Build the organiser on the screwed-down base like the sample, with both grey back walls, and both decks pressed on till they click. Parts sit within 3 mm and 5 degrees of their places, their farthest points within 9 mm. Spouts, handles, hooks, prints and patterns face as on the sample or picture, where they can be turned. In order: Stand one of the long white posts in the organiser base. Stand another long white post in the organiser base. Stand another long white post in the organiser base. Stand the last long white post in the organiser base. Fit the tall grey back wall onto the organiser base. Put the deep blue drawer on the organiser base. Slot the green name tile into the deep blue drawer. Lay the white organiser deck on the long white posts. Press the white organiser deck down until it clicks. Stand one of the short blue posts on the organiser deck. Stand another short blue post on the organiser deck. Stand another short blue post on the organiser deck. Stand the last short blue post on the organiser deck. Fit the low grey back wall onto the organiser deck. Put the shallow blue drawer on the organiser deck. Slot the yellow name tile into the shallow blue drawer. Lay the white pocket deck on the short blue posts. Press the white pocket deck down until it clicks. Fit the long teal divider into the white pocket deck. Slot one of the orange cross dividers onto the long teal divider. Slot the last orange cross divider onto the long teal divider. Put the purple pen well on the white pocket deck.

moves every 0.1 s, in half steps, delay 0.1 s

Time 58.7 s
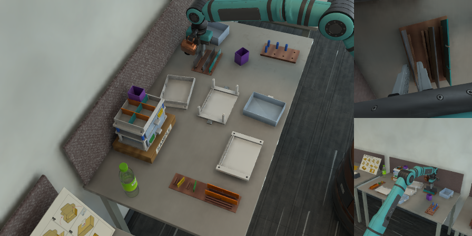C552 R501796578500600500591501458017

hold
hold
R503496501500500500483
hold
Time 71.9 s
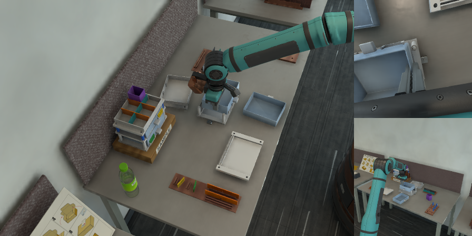C552 R514792489500600500458500409001

R501536502
R499522503
R497512503
R499506503
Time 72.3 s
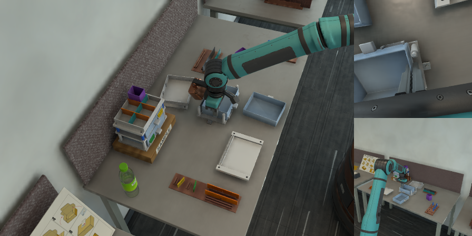C552 R514799489500600500458500409001

hold
R500498500
hold
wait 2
R503498501500500500518
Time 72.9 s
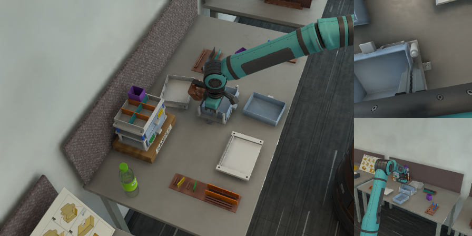C552 R513799489500600500458500409001

hold
hold
hold
R502488499
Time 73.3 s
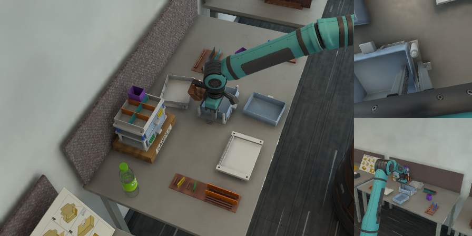C552 R513800489500600500458500409019

R501450497
R500408491
R491392460501498502500
R481408425501496502500
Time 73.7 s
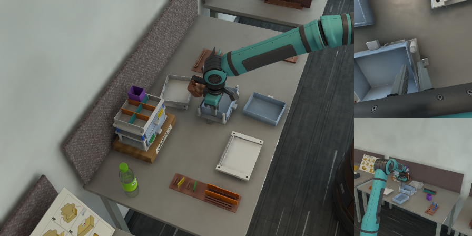C552 R513789488500600500458500409019

R472444390501494502500
R466470371501492502500
R465488360501492502500
R463500357501492502527
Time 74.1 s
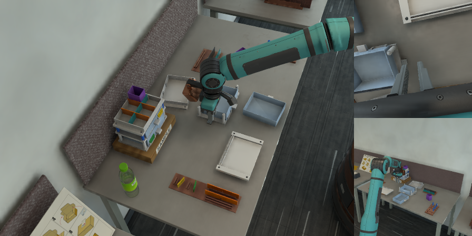C552 R507782468499600501462501408019

R463508357499492503500
R462512358499492503500
R463514360500492504500
R464518358501492504500
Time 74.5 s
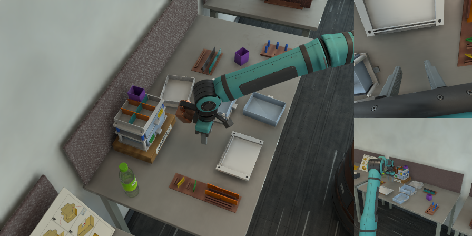C552 R501784445498600501466500406046

R463522358501492504500
R465526358499492503500
R465530360499492503500
R468530370499492503500
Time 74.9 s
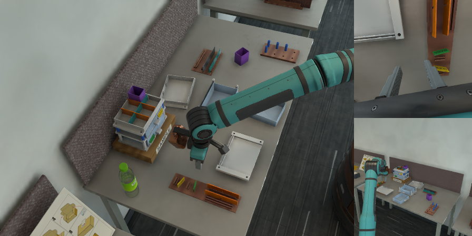C552 R494789421496600502471501404046

R477522407
R489512449
hold
hold
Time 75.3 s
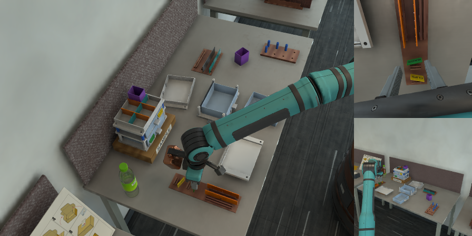C552 R491792410496600502473500404046

hold
hold
R504516499501498502500
R504536499
R504546499
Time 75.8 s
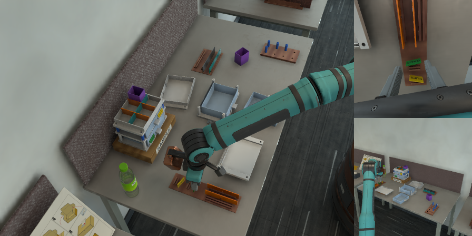C552 R492794409495600502474500404046

R502540499
R504524499
R504512499
R502504499
